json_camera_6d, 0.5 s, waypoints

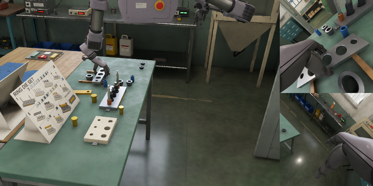R 409 -480 1907, -2 88 48, -10 -48 87, 96, tips 15 -12 123, 26 105 124, 5 106 125, -16 106 122, -40 102 103. L -282 -127 1970, -2 88 48, -99 -10 14, 49, tips 15 -14 125, 23 -78 126, 5 -77 125, -14 -80 121, -35 -79 109. Base. Camera 869, 2 -88 -48
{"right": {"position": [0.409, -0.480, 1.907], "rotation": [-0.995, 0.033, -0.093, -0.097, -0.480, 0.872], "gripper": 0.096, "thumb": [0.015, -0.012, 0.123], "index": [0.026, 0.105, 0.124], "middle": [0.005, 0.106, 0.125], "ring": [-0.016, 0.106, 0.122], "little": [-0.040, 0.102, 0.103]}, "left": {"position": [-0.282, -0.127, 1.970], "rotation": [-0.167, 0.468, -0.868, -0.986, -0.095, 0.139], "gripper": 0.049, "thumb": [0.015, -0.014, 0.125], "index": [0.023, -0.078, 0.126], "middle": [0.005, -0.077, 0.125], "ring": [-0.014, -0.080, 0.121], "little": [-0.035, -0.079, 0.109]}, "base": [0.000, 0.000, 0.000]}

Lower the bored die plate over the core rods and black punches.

{"right": {"position": [0.409, -0.480, 1.908], "rotation": [-0.995, 0.033, -0.093, -0.097, -0.481, 0.871], "gripper": 0.096, "thumb": [0.015, -0.012, 0.123], "index": [0.026, 0.105, 0.124], "middle": [0.005, 0.106, 0.125], "ring": [-0.016, 0.106, 0.122], "little": [-0.040, 0.102, 0.103]}, "left": {"position": [-0.277, -0.188, 1.893], "rotation": [-0.167, 0.469, -0.867, -0.986, -0.095, 0.138], "gripper": 0.034, "thumb": [0.018, -0.048, 0.116], "index": [0.022, -0.059, 0.122], "middle": [0.005, -0.069, 0.123], "ring": [-0.014, -0.075, 0.121], "little": [-0.035, -0.077, 0.109]}, "base": [0.000, 0.000, 0.000]}
